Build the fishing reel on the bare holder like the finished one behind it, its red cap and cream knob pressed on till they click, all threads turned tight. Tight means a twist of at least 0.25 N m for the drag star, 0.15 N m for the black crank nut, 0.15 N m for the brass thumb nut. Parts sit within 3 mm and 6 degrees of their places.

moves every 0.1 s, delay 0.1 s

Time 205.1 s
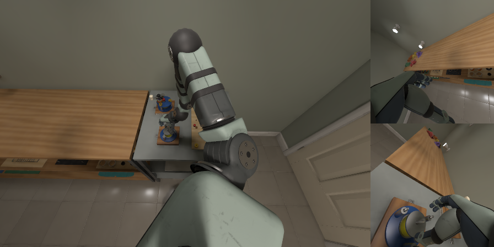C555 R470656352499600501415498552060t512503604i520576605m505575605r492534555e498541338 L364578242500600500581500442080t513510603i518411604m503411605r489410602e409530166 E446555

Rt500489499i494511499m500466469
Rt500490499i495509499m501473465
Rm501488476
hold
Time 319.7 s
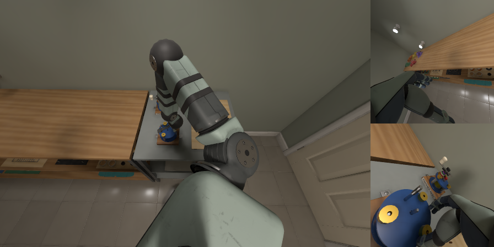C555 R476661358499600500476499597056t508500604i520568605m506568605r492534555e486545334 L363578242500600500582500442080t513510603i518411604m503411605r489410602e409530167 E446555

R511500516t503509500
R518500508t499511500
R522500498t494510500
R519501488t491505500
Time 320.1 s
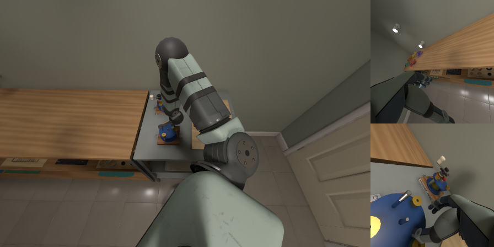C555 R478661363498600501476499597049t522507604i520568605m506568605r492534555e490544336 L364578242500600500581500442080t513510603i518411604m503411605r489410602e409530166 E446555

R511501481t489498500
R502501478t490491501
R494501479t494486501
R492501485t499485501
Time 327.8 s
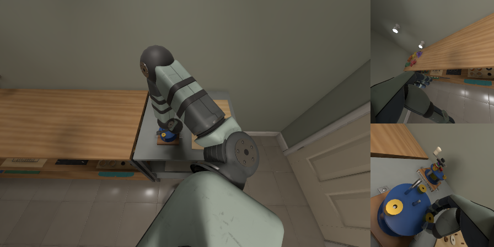C555 R481662352499600500499500600015t513525604i520552605m505554605r492536547e480547329 L364578242500600500582500442080t513510603i518411604m503411605r489410602e409530166 E446555

R503499501500544500500i498489496
R503499500500543500500
R503499500500537500500
R503498500500528499500
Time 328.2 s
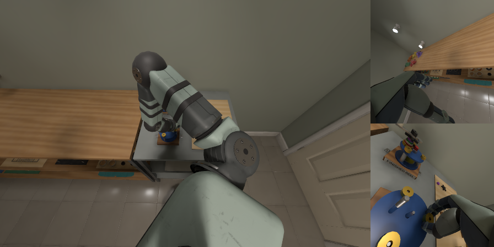C555 R481662352499600501557500582015t512525604i520552605m505554605r492536547e475549326 L364578242500600500581500442080t513510603i518411604m503411605r489410602e409530166 E446555

R503498500500516499500
R503499499500506500500
hold
hold
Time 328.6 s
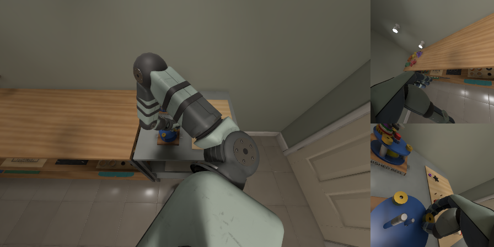C555 R481662352499600501572500569015t512525604i520552605m505554605r492536547e476550326 L364578242500600500581500442080t513510603i518411604m503411605r489410602e409530166 E446555

Rt503521493i498491497m499489496
Rt501509498i499496499m500495498
Rt500499500i500501500m501500500
Rm500501500
R502499499i500501500
Rt500501500i500501500m500501500
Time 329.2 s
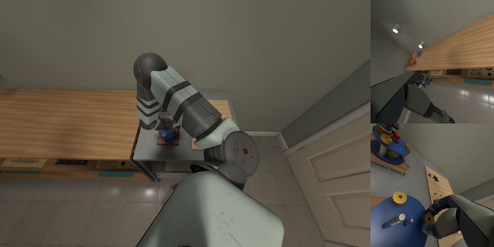C555 R481662352499600501572500569020t513522605i520553605m506555606r492536547e476550327 L364578242500600500581500442080t513510603i518411604m503411605r489410602e409530166 E446555

R501499500t499499500i500502500m500503500
Rt499495500i500507500m500506500r500499502
Rt500493499i500508500m500506500r500499504
Rt500495500r500499504
Rt501498500r500499505
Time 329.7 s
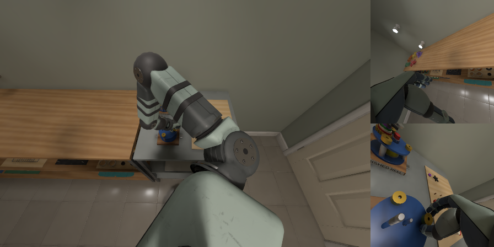C555 R481661352499600501572500570030t512518605i521560605m505560606r492535549e476549327 L364578242500600500581500442080t513510603i518411604m503411605r489410602e409530166 E446555

Rt500501500r500499505
Ri499500500
Rt500501500
hold
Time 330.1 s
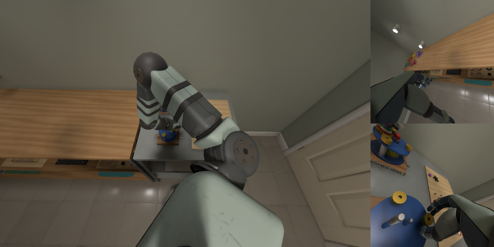C555 R481661352499600501572500570033t512516604i520562605m506562606r492534555e476549327 L364578242500600500581500442080t513510603i518411604m503411605r489410602e409530166 E446555

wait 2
R501500500500492500500
R501500500500480500500e500498499
R501500499500465500500
R501499499500454500500
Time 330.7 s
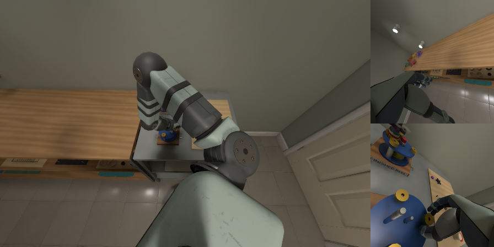C555 R481661352499600501562500578033t512517604i520562605m506562606r492534555e476549326 L364578242500600500581500442080t513510603i518411604m503411605r489410602e409530166 E446555

R501499499500451500500
R501499500500455501500
R501500500500459501500e521494516
R501500500500465500500
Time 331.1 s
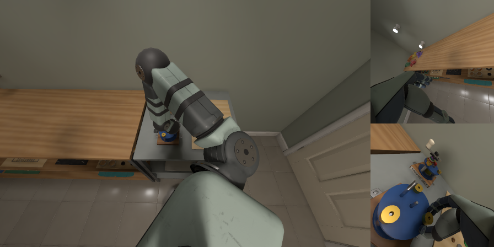C555 R481661352500600500501500600033t512517604i520562605m506562606r492534555e479547329 L364578242500600500581500442080t513510603i518411604m503411605r489410602e409530167 E446555

R501500500500469500500
R501500499500471500500
R501500499500470500500
R501499499500469500500
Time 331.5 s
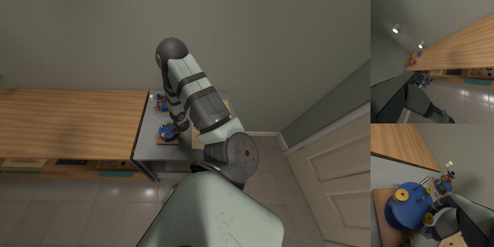C555 R481662352500600501456499590033t512517604i520562605m506562606r492534555e492544337 L364578242500600500581500442080t513510603i518411604m503411605r489410602e409530166 E446555

R500499500500469501500
R499499499500467501500
R499499499499459501500
R500499499500451500500
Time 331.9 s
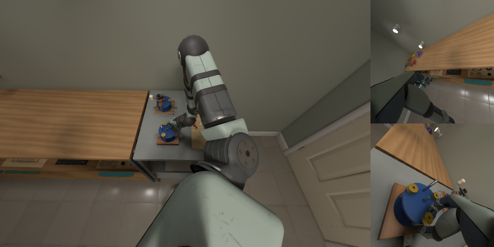C555 R481661352500600501422499563033t512517604i520562605m506562606r492534555e505546343 L364578242500600500581500442080t513510603i518411604m503411605r489410602e408530166 E446555

R501499499500446500500
R501499499500445501500
R500499499500445501500
R501500498500447500500
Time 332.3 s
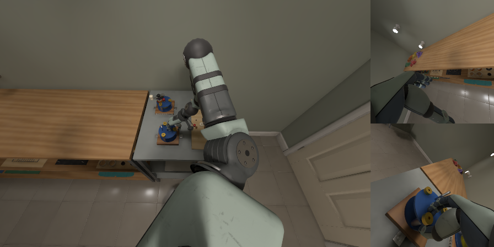C555 R481661352500600501400500494033t512517604i520562605m506562606r492534555e507549345 L363578242500600500581500442080t513510603i518411604m503411605r489410602e408530166 E446555

R501500498500456499500
R501499498499467499500
R501499498499482500500
R501499498500493500500
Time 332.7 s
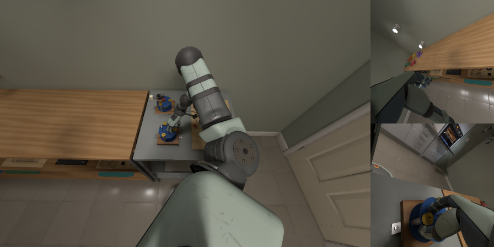C555 R481661352500600501424500435033t512517604i520562605m506562606r492534555e501554345 L364578242500600500581500442080t513510603i518411604m503411605r489410602e409530166 E446555

hold
hold
hold
hold
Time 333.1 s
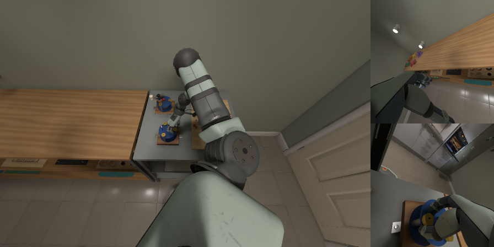C555 R481661352500600501428500430033t512517604i520562605m506562606r492534555e500555345 L364578242500600500582500442080t513510603i518411604m503411605r489410602e408530166 E446555

hold
R499500499
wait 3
R501499499t500503500i500497500m500496500
R501499499500501500500t500507500i500494500m500493500
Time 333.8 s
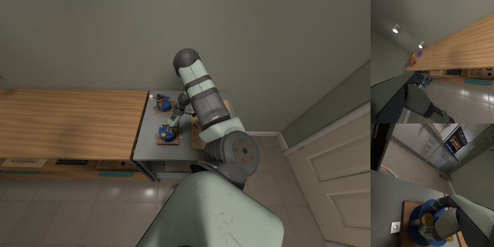C555 R481661352500600501428500430033t512517604i520562605m506562606r492534555e500555344 L364578242500600500581500442080t513510603i518411604m503411605r489410602e409530166 E446555

Rt500509500i500491500
Rt500504500i500495500m500494500
R501499499500501500500t500499500i500495500m500495500
R500499499500502500500t501505498i500498499m500497498
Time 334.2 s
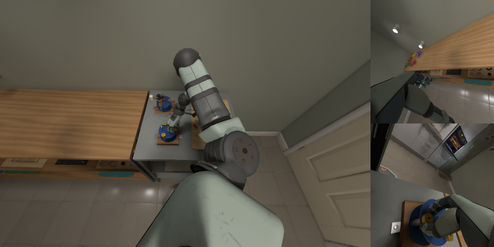C555 R481661352500600501428500431020t512522605i520555605m506555606r492534555e500555344 L364578242500600500581500442080t513510603i518411604m503411605r489410602e408530166 E446555

R500499499500508500500t502516495i499494498m499494497r500500498
R501499499500516500500t503525491i499491496m499490495
R501499499500527501500t502525491i499490496m499489495r500500497
R500499499500535501500t503524491m500488495
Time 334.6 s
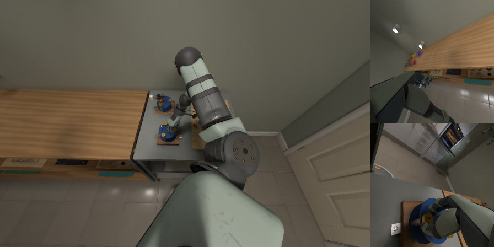C555 R481661352500600500420500440017t512524604i520552605m505554605r492534554e502554345 L364578242500600500581500442080t513510603i518411604m503411605r489410602e409530166 E446555

R500499499500538500500i498491497r500500498
R499499499501539500500t505524491r500500498
R499499499501539500500t507524491m499487494r500500498
R499499499500539500500
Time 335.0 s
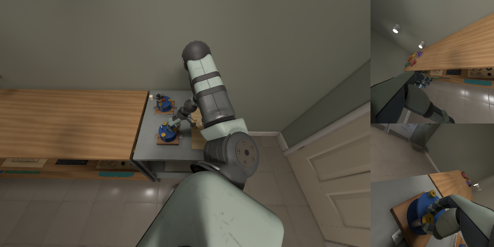C555 R481661352500600500401500489016t509524604i520551604m506554605r492534551e507550345 L364578242500600500582500442080t513510603i518411604m503411605r489410602e408530166 E446555

R499499500500539500500t509524491r500500498
R500499500500539500500
R500499500501539500500
R500499500501538500500t512524491r500501499
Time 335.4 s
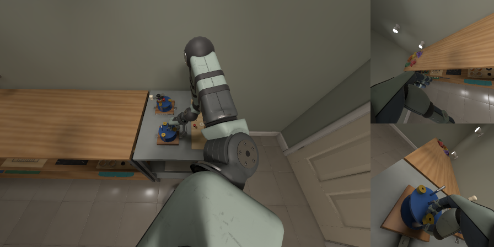C555 R480661352500600500410500543015t507524604i520551604m506554605r492534549e508547345 L363578242500600500581500442080t513510603i518411604m503411605r489410602e408530166 E446555

R500499499500535500500
R500499498500532500500t515524491i498490497
R500499498500530500500
R499499498500529500500t517524491r500501499
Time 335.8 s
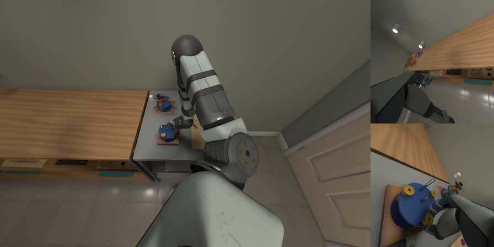C555 R481662352499600500442499582014t505526603i520552604m506553605r492535548e497545339 L363578242500600500582500442080t513510603i518411604m503411605r489410602e408530166 E446555

R499499499500530500500
R500499499500533500500t520524490i498490496m498487494
R500499499500537499500
R498498499500535500500i497487495m499489495r499501500
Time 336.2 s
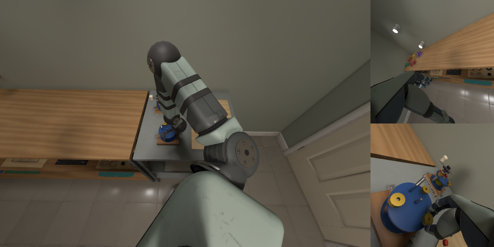C555 R481662352499600500480500598013t504527603i521553605m506552604r492536547e482546331 L364578242500600500582500442080t513510603i518411604m503411605r489410602e408530166 E446555

R494498499501528500500t508519492i498489496m500493497
R493498499501517500500t508520492i497486495m500494498
R493498499500508500500
hold
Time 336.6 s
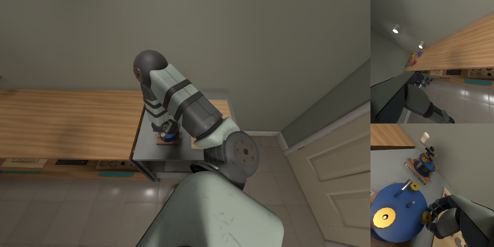C555 R482662352500600501519499598004t504533601i521553605m505546602r491536547e475548326 L363578242500600500582500442080t513510603i518411604m503411605r489410602e408530166 E446555

Rt511513496i498487497m500495499
Rt510510497i498489497m500497499
Rt510507499i499491498m500499500
Rt510497502i499499499m500507502r501499503
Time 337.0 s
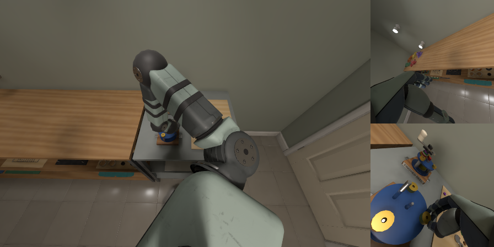C555 R482661352500600501522499598002t503534601i520553606m505545603r491536547e475548326 L363578242500600500581500442080t513510603i518411604m503411605r489410602e407530166 E446555

Rt509486503i500507499m500514502r501498506
Rt510484503i500509499m500515502r500499506
Rt512484503i500508500m500511501r500499505
R500500500500500500500t508490500i500504500r500499503
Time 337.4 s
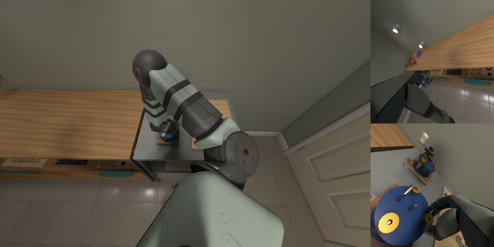C555 R480661352499600501521500598027t511520604i520560605m505559605r492535553e475548326 L363578242500600500581500442080t513510603i518411604m503411605r489410602e408530167 E446555

Rt502497500m500502500
Rt499501500
hold
Rt498502500
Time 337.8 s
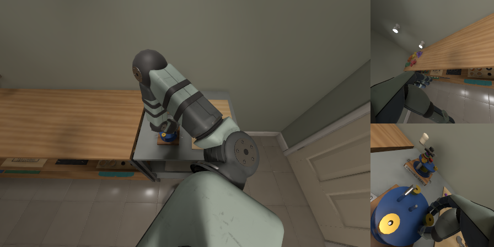C555 R481661352499600501521500598035t514515605i520562605m505563605r492534555e476547326 L364578242500600500581500442080t513510603i518411604m503411605r489410602e409530166 E446555

hold
hold
hold
hold
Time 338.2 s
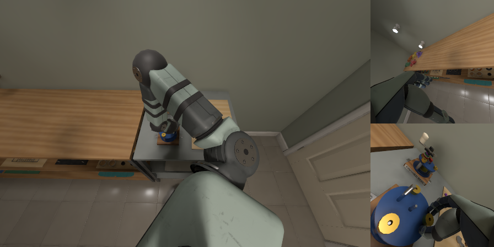C555 R481661352499600500521500598034t513516604i520562605m505563605r492534555e476548326 L364578242500600500581500442080t513510603i518411604m503411605r489410602e409530166 E446555

hold
hold
R502500500
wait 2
R501498499i500501500
R501494499t500502500i499500500m500499500
R504490499500502500500t501509499i499497500m500496499r500500499
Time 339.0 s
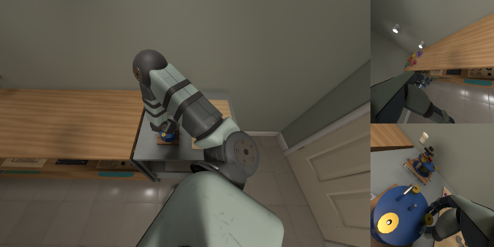C555 R481661352499600500521500598034t513516604i520563605m505563605r492534555e476547326 L364578242500600500581500442080t513510603i518411604m503411605r489410602e409530166 E446555

R514486498500507500500t500501500i500500501m500499500r500500501
R526484497500514500500t500498500i501500500
R540489496500522500500r500500501
R550496494500529500500
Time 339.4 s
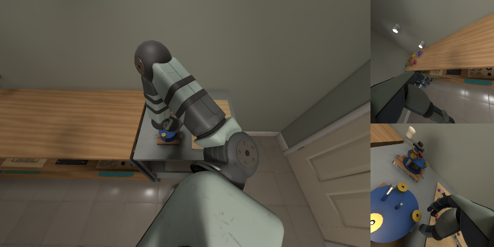C555 R486656351499600500531500595029t513519604i520562606m505561605r492534556e479542326 L364578242500600500581500442080t513510603i518411604m503411605r489410602e409530166 E446555

R555502493500531500500
R556505494500531500500
R556507494500531500500
R556508493500532500500
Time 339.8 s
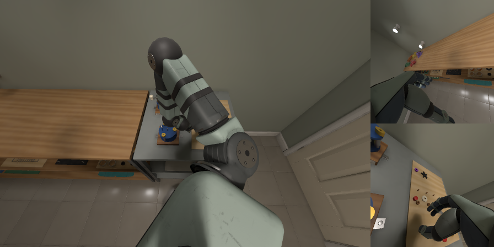C555 R510657349499600501572500570032t513517604i520562605m505561605r492534556e485543332 L364578242500600500581500442080t513510603i518411604m503411605r489410602e409530166 E446555

R556509492500532500500
R555509493500531499500
R555509493500531499500
R555509493500531500500
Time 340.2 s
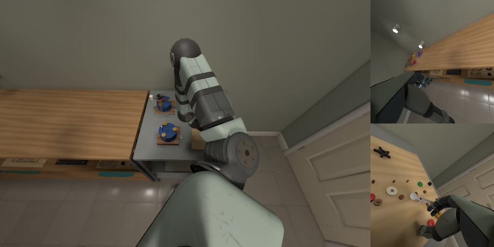C555 R530660346499600501593500536032t513517604i520562605m505561605r492534556e498547341 L364578242500600500581500442080t513510603i518411604m503411605r489410602e409530166 E446555

R555510493500531500500
R555510493500531500500
R555509493500531500500
R553509493500531500500
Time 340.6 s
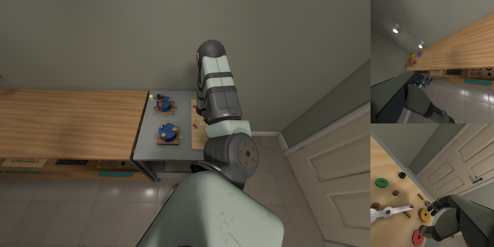C555 R556665343500600501599501485032t513517604i520562605m505561605r492534556e518550347 L364578242500600500581500442080t513510603i518411604m503411605r489410602e408530166 E446555

R547512493500527500500
R538514494500522500500
R524513496500514500500
R511511498
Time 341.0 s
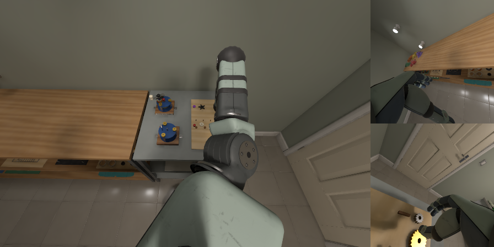C555 R574670341499600501587501451032t513517604i520562605m505561605r492534556e534555349 L363578242500600500581500442080t513510603i518411604m503411605r489410602e408530166 E446555

R503506499501501499500
R501502499
R500500499500500500500
hold
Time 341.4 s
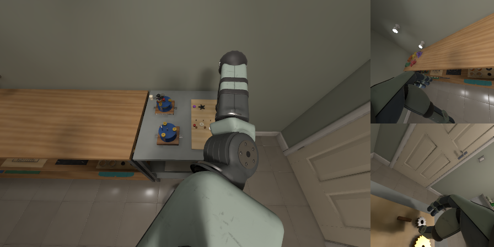C555 R576673341500600501586500449032t513517604i520562605m505561605r492534556e538559349 L363578242500600500582500442080t513510603i518411604m503411605r489410602e408530166 E446555

hold
hold
hold
R499499499
hold
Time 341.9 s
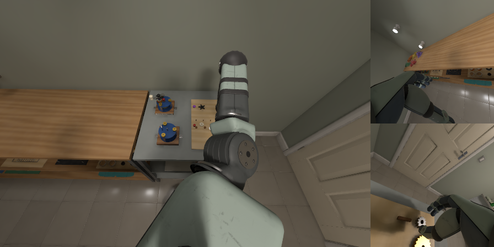C555 R576673341500600501586501449032t513517604i520562605m505561605r492534556e538559349 L363578242500600500581500442080t513510603i518411604m503411605r489410602e408530166 E446555

R499499499
hold
hold
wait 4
R500502498
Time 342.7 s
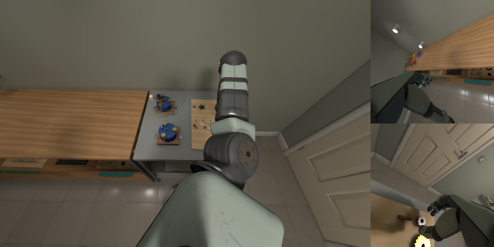C555 R575673341500600501586500449032t513517604i520562605m505561605r492534556e537559349 L363578242500600500581500442080t513510603i518411604m503411605r489410602e408530166 E446555

R500505498
R501510498
R501513499
R501512499
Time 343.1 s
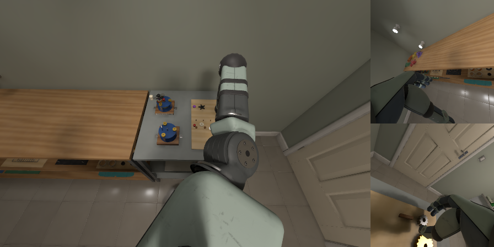C555 R575676341500600501586500449032t513517604i520562605m505561605r492534556e538561349 L363578242500600500581500442080t513510603i518411604m503411605r489410602e408530166 E446555

R500508499
R500504499
hold
hold
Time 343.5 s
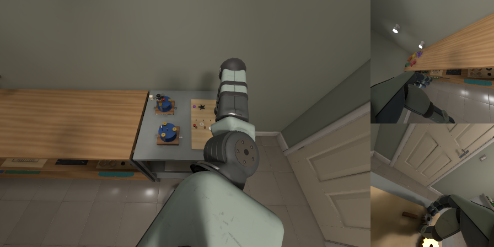C555 R575679341500600501586500449032t513517604i520562605m505561605r492534556e539565350 L363578242500600500581500442080t513510603i518411604m503411605r489410602e408530166 E446555

hold
Rt500504500i500497500m500497500
Rt500505500i500496500m500495500
Rt500505500i500496500
Rt500504500i500496500m500495500
Rt500504500i500496500m500495500
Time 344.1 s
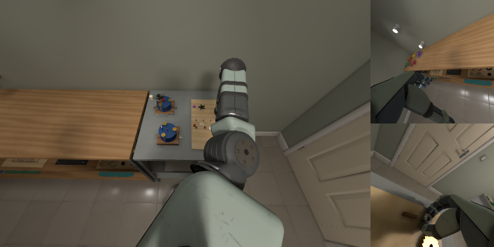C555 R575679341500600501586500449023t513521604i520558605m505557605r492534556e539565350 L363578242500600500581500442080t513510603i518411604m503411605r489410602e408530166 E446555

Rt500504500i500496500m500495500
Rt500504500i500496500m500495500
Rt500499500i500496500m501500500
Ri500496500m500501500
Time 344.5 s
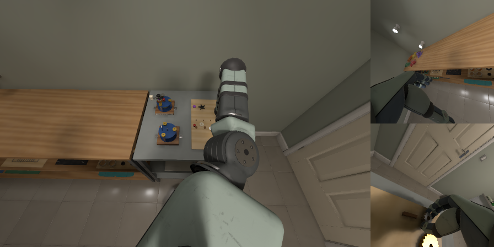C555 R575679341500600501586500449016t513524605i520553605m505552606r492534556e539565350 L363578242500600500581500442080t513510603i518411604m503411605r489410602e408530166 E446555

Rt500504499i499500500m500498499
Rt501510498i499499499m500495498r500500498
Rt501509498
Rm500496499r500500497
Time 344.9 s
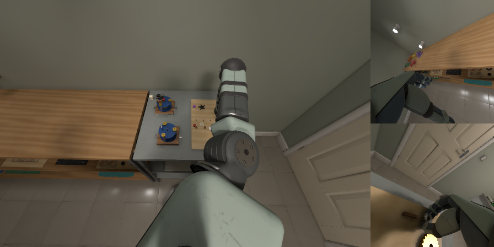C555 R575679341500600501586501449015t513525604i520553605m505552605r492534555e539565350 L363578242500600500581500442080t513510603i518411604m503411605r489410602e408530166 E446555

Rt500506499
Rr500500498
Rr500500498
hold
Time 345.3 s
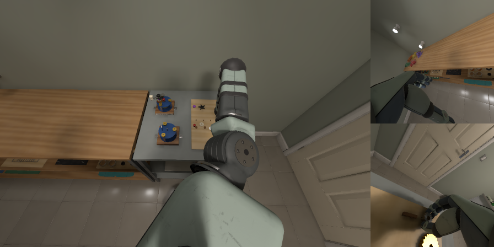C555 R575679341500600501586500449015t513525605i520553605m505552606r492534552e539565350 L363578242500600500581500442080t513510603i518411604m503411605r489410602e408530166 E446555

R500497499
R500492499r500501498
R495485499500498500500e495487499
R487477500500494500500e489477498
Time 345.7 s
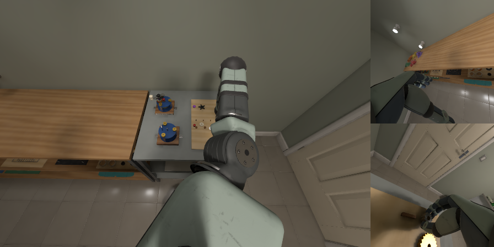C555 R575677340500600501586500449015t513525605i520553605m505552606r492534550e539563349 L363578242500600500581500442080t513510603i518411604m503411605r489410602e408530166 E446555

R474475502500487500500e478475498
R460478504500480500500e465480499
R450483505500475500500
R446485505500473500500
